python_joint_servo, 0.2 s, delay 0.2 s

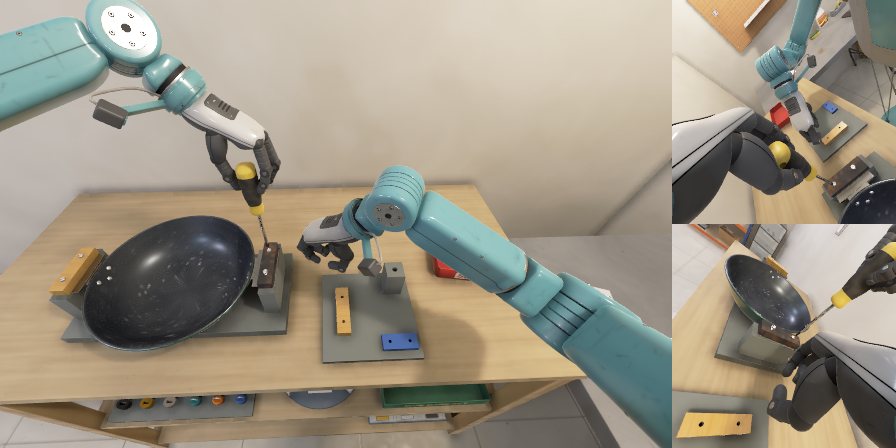R joints 55 20 -53 107 51 -78 4, 458 1 142, 0 0 -100, 49 87 0, 6, tips 17 32 106, 18 63 108, 6 43 75. L joints 104 37 -86 82 122 -74 -49, 512 117 302, 0 0 -100, 4 100 0, 22, tips 16 -26 124, 24 -64 126, 6 -63 125. Torso joints 318. Base. Head -3 46. Camera 146 -4 575, 70 -4 -72, -5 -100 0
right.servo_j([0.953, 0.352, -0.933, 1.862, 0.897, -1.369, 0.069])
right.gripper.move(0.006)
right.move_thumb(0.017, 0.032, 0.106)
right.move_index(0.018, 0.063, 0.108)
right.move_middle(0.006, 0.043, 0.075)
left.servo_j([1.818, 0.637, -1.507, 1.426, 2.129, -1.284, -0.847])
left.gripper.move(0.022)
left.move_thumb(0.016, -0.026, 0.124)
left.move_index(0.024, -0.064, 0.126)
left.move_middle(0.006, -0.063, 0.125)
torso.move(0.318)
base.move(0.000, 0.000, 0.000)
head.move(-0.051, 0.798)

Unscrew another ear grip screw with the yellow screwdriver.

right.servo_j([0.950, 0.353, -0.934, 1.860, 0.897, -1.366, 0.067])
right.move_thumb(0.017, 0.031, 0.107)
right.move_index(0.018, 0.062, 0.108)
left.servo_j([1.776, 0.492, -1.449, 1.180, 2.200, -1.552, -1.244])
left.gripper.move(0.008)
left.move_thumb(0.018, -0.048, 0.117)
left.move_index(0.022, -0.051, 0.122)
left.move_middle(0.006, -0.054, 0.122)
